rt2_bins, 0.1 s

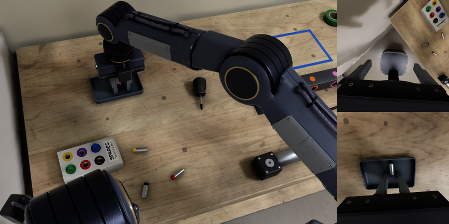R 666 -343 866, 0 0 -100, -67 -74 0, 24. L 442 57 1081, 0 0 -100, 0 -100 0, 110. Camera 373 96 1579, 18 -51 -84, -89 -45 9

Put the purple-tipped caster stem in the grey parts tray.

0 128 128 135 128 128 128 200 128 128 128 128 128 128 0
